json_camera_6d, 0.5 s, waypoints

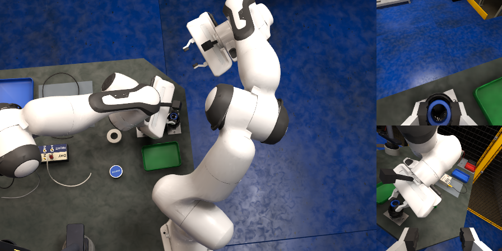R 11 -226 1764, -86 49 14, -50 -87 -5, 50. L -52 -32 1853, 71 37 60, -22 92 -32, 25. Camera 1821, 4 -33 -94
{"right": {"position": [0.011, -0.226, 1.764], "rotation": [-0.097, 0.115, -0.989, -0.496, -0.867, -0.052], "gripper": 0.050}, "left": {"position": [-0.052, -0.032, 1.853], "rotation": [0.673, -0.092, -0.734, -0.220, 0.923, -0.317], "gripper": 0.025}}

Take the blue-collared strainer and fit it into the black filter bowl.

{"right": {"position": [0.012, -0.226, 1.764], "rotation": [-0.097, 0.116, -0.989, -0.496, -0.867, -0.053], "gripper": 0.050}, "left": {"position": [-0.052, -0.031, 1.856], "rotation": [0.673, -0.092, -0.734, -0.219, 0.923, -0.317], "gripper": 0.001}}
